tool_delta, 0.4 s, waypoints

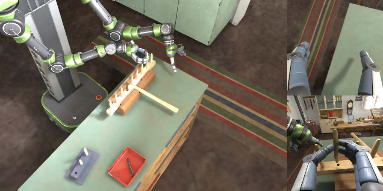R 37 1254 1105, 81 8 -59, -59 -2 -81, 6, tips 0 -9 144, 12 14 146, -12 13 146. L 249 1336 1153, 51 85 -14, -39 8 -92, 126, tips 0 75 145, 12 -74 147, -12 -74 147. Base. Camera 1406, 1 83 56, 100 -1 0

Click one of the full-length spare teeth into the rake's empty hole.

R495501503500500500494t500530482i500470484m500467480 L500501499500500500500 B501500500
